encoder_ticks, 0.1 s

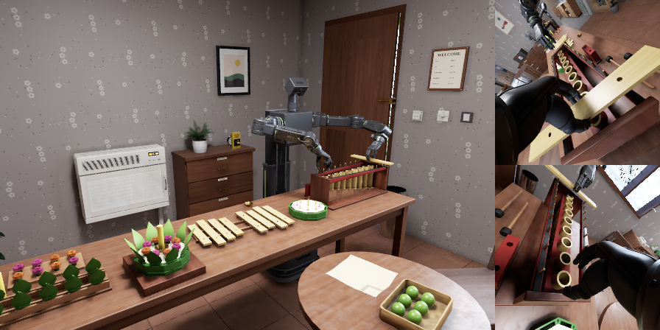R joints 101 54 -110 100 113 -44 -30, 530 -173 1001, 0 0 -100, 43 90 0, 44, tips 13 11 105, 20 67 105, 5 67 106, -8 34 55, -18 33 50. L joints 86 55 -91 77 125 -74 -76, 540 265 994, 0 0 -100, 1 100 0, 35, tips 12 -15 104, 20 -63 106, 5 -63 105, -8 -36 47, -19 -35 43. Torso joints 749. Base. Camera 1765 -1537 1488, -80 54 -25, 56 83 -1
3195,2665,795,3181,3330,1549,1703,44,13,11,105,20,67,105,5,67,106,-8,34,55,-18,33,50,3027,2672,1016,2921,3466,1210,1189,35,12,-15,104,20,-63,106,5,-63,105,-8,-36,47,-19,-35,43,749,0,0,2048

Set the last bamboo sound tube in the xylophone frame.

3158,2726,835,3083,3470,1412,1393,44,13,11,105,20,67,105,5,67,106,-8,34,55,-18,33,49,3029,2672,1016,2921,3465,1208,1191,20,13,-30,101,19,-55,104,5,-55,103,-8,-36,47,-18,-35,42,748,0,0,2048
